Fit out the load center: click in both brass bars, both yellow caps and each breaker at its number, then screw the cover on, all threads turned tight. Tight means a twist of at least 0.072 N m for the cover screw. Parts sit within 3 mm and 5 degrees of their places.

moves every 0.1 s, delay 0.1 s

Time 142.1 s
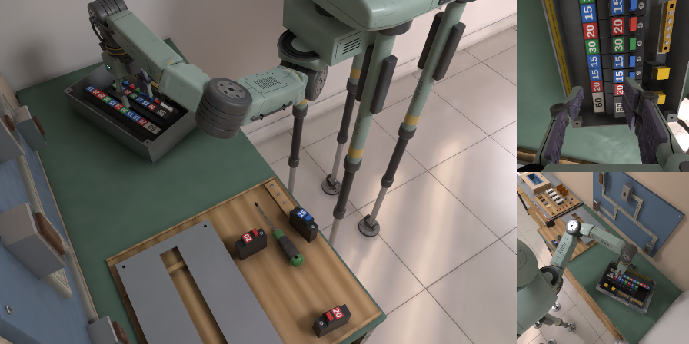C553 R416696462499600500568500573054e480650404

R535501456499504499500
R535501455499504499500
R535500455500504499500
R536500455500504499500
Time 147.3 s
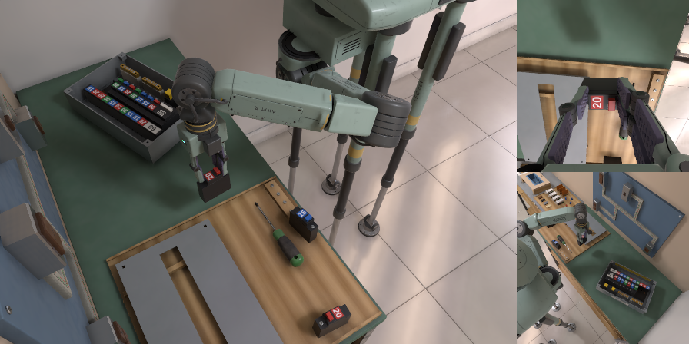C553 R466686399500600499581500559039e553648395

R463494545501497500500e458494491
R462496546501496500500
R463496546500496500500e454490498
R463497546500496501500e450496498
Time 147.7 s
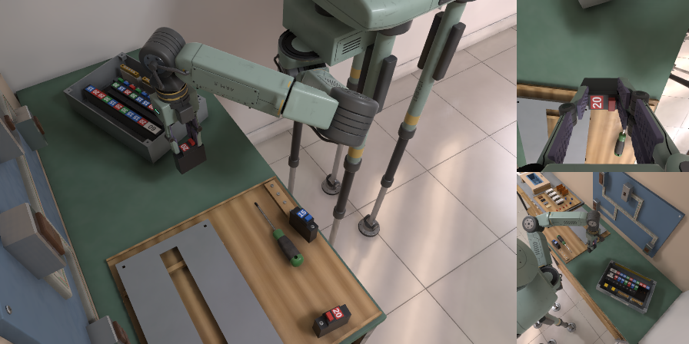C553 R453684415501600500578500563039e539645393

R462499546501496501500e446502498
R462500546501496501500e444502502
R462500546500497501500e441505505
R463500545500497501500e443504509
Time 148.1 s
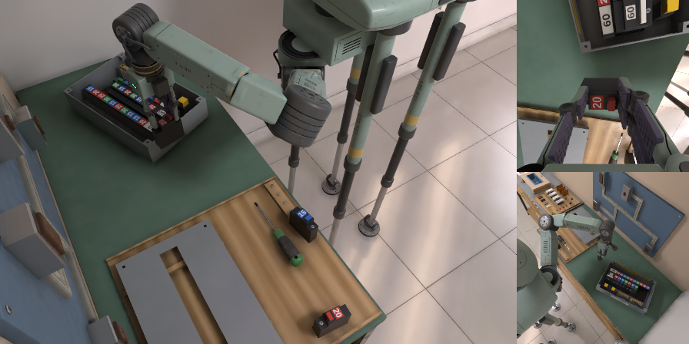C553 R437683434501600500574500567039e517644393

R463500546500496500500e445498516
R463499545500496500500e447499520
R463499545500496501500e446504523
R462500546500496501500
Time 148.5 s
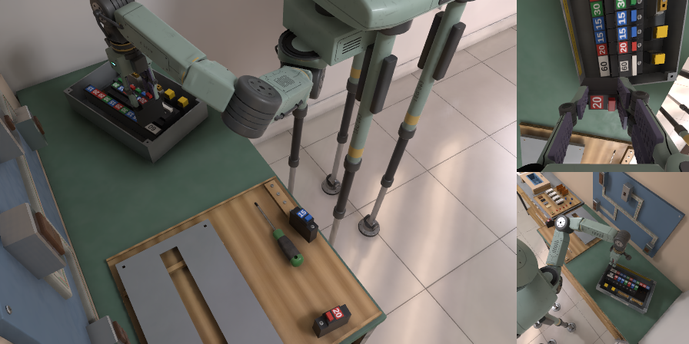C553 R420683456501600500570500571039e488645402

R462500545500496501500
R462499546500497501500
R463500545500497501500
R463500544500496501500
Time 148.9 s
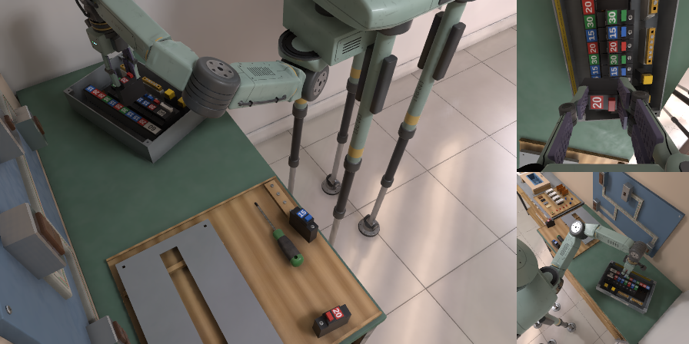C553 R407683472501600500567500574039e474644412

R463500544500496501500
R462500545500496501500
R464503543500497501500
R473507531500498501500
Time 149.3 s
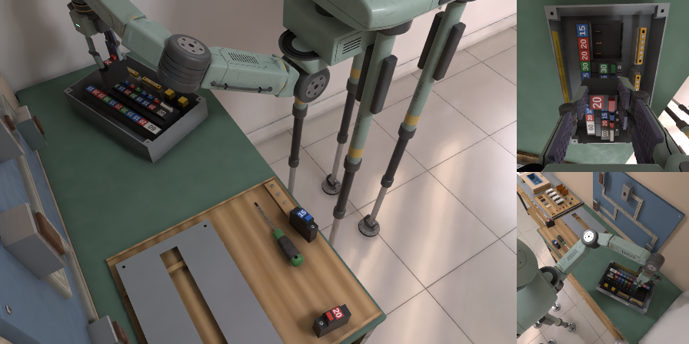C553 R392683491501600500563500578039e458644431

R482511519
R491508507501499501500
hold
hold
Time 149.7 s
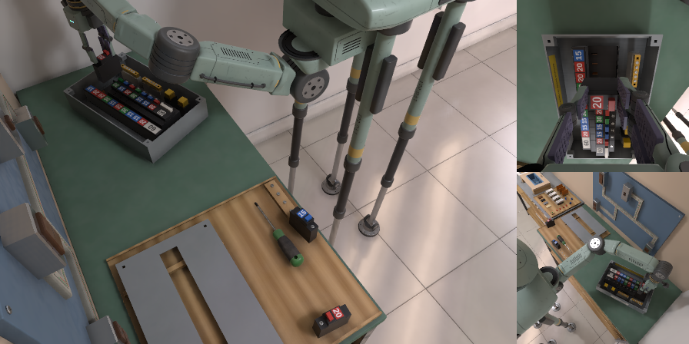C553 R385687499501600500561500579039e452646441

hold
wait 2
R501509499
R501520499
R501536499
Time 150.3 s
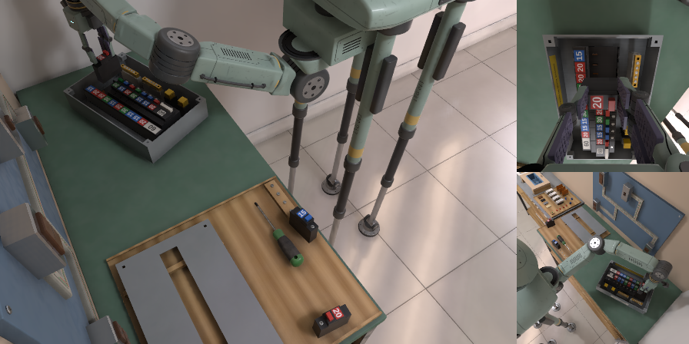C553 R385688498500600500561500579039e452647440

R501544499
R501541499
R500528499
R500519500
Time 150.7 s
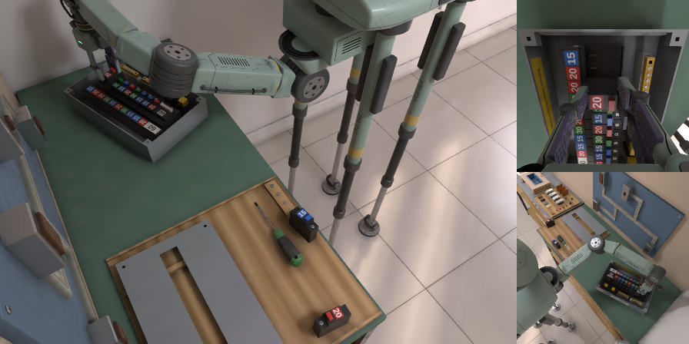C553 R386704498500600500561499579039e451653436

R500515500
R500513500
R500516499
R500517499
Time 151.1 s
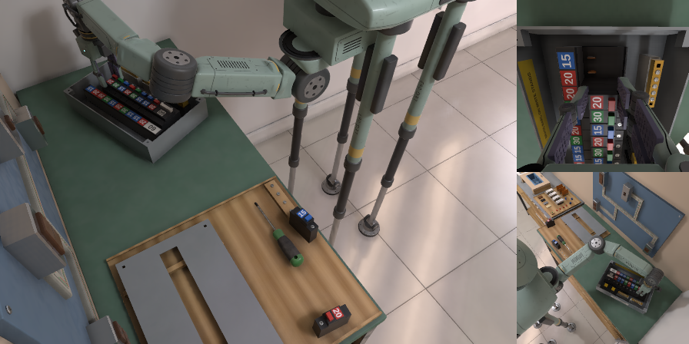C553 R386708498500600500561500579039e450655435

R500515499
R500510499
R500506499
R501502499
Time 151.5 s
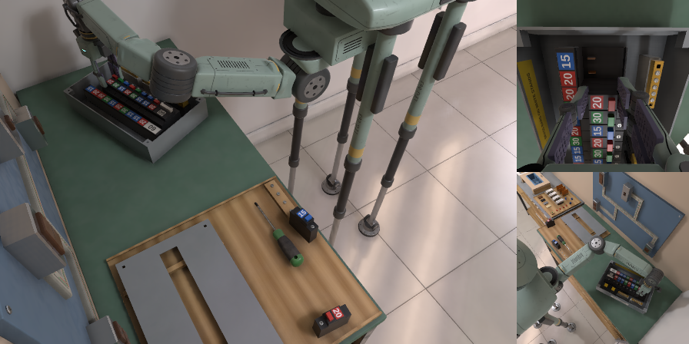C553 R386709498500600500561500579039e450655435

R501499499
R501498499
hold
hold
R500498499499501500510
